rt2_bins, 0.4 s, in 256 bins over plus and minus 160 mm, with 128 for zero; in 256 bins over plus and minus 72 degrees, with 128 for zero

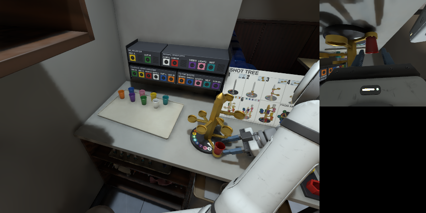R 356 -191 81, 26 77 -58, -95 32 0, 51. Base. Head -6 39. Camera 9 141 621, 77 -8 -63, -11 -99 0

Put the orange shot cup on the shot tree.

0 86 142 158 118 131 134 130 128 128 128 128 128
